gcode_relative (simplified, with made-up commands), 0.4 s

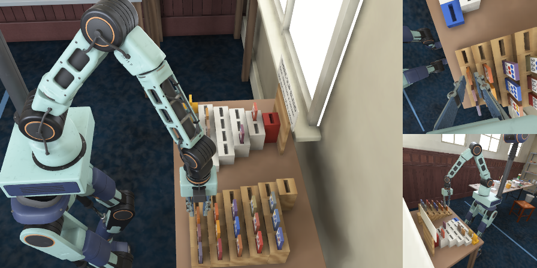R 417 -147 90, 0 0 -100, 100 0 0, 26. Base. Camera 383 -730 1153, 4 63 -78, 100 -7 0

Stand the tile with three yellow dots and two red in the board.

G91 G1 X-0.6 Y0.6 Z-24.5 A-0.5 B0.0 C0.0 S25.9
